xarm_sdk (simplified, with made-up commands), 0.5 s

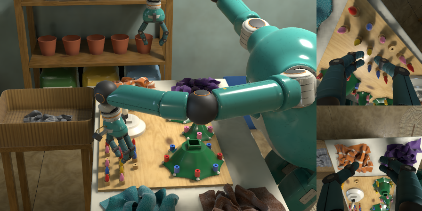R 462 -443 964, 0 0 -100, -100 -1 0, 47, tips 0 -32 145, 12 32 147, -12 31 147. L 616 190 820, -18 -4 -98, 62 -78 -8, 22, tips 0 20 146, 12 -20 147, -12 -19 147. Base. Camera 631 1543 1714, -9 -88 -47, -100 9 1
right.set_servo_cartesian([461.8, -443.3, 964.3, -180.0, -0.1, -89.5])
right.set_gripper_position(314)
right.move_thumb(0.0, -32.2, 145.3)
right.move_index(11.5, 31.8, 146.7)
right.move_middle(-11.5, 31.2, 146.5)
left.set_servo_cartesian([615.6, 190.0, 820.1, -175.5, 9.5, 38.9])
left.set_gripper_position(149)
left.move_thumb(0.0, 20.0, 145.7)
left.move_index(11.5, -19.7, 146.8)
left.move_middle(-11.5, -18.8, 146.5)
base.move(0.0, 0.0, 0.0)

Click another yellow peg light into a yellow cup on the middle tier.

right.set_servo_cartesian([462.0, -443.5, 964.1, -180.0, -0.1, -89.5])
right.set_gripper_position(316)
right.move_thumb(0.0, -32.0, 145.0)
right.move_index(11.5, 32.2, 146.7)
right.move_middle(-11.5, 30.7, 146.4)
left.set_servo_cartesian([616.3, 190.6, 804.0, -175.5, 9.5, 38.9])
left.set_gripper_position(31)
left.move_thumb(0.0, 9.8, 145.7)
left.move_index(11.5, -10.0, 146.8)
left.move_middle(-11.5, -10.1, 146.5)
base.move(-0.1, -0.1, 0.0)
